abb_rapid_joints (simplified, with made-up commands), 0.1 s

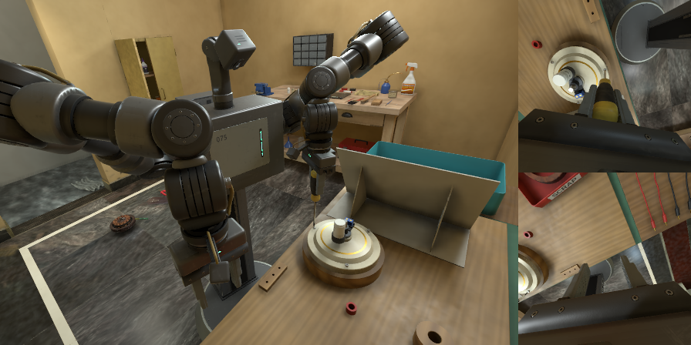R joints 135 33 -126 111 -69 31 -18, 490 -271 247, 1 0 -100, 0 -100 0, 56. L joints 133 18 -106 135 -59 28 -80, 352 114 233, 0 0 -100, -95 33 0, 29. Torso joints 690. Base. Camera 783 -356 634, -74 47 -48, 57 82 -7
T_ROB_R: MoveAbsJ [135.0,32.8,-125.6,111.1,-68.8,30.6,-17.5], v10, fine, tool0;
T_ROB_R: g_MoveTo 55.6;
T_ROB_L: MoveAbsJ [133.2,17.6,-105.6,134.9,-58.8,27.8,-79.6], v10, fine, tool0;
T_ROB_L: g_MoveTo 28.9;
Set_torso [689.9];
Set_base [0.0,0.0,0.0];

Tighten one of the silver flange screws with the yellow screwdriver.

T_ROB_L: MoveAbsJ [133.7,17.5,-106.0,135.3,-58.0,27.7,-46.2], v20, fine, tool0;
T_ROB_L: g_MoveTo 0.0;
